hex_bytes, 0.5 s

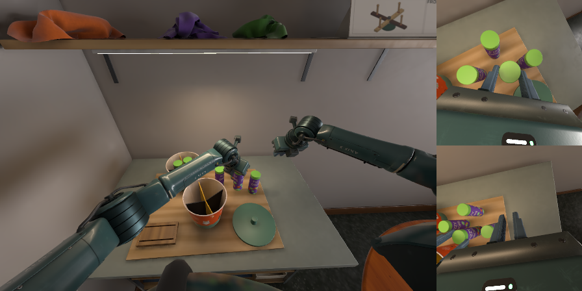R 259 405 492, -5 87 50, 100 0 10, 16. L 88 466 451, 32 85 42, 79 0 -61, 43. Base. Camera 627, 0 59 80, 100 0 0

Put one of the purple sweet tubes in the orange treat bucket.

800800800800800800DA59127E82927AC80785CA57800800800
